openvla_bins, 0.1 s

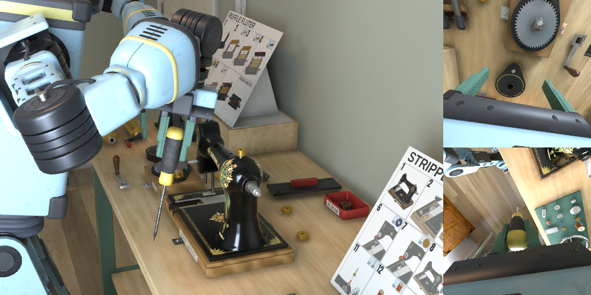R -86 7 1141, -21 94 27, 98 18 13, 29. L -151 -46 1802, 1 93 36, -94 12 -30, 110. Base. Camera 696, 0 -94 -35

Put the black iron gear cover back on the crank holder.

128 128 128 128 128 128 0 125 125 143 128 128 128 254 128 128 128
